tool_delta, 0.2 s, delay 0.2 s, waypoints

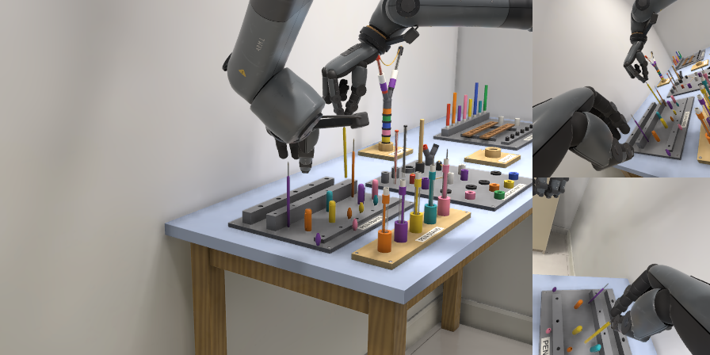R 145 275 1389, -2 100 -1, -98 -2 -18, 0, tips 16 40 124, 24 53 125, 6 44 71, -13 41 63. L 55 284 1094, 10 86 50, 8 50 -86, 14, tips 17 -32 124, 25 -62 124, 6 -62 125, -14 -63 121. Camera 491, 0 28 96, 100 1 0

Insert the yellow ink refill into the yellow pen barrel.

R560433466498503474500t501503499i500497499m500500500r500500500 L500500499500500499499t500500499i500500501m500500500r500500500
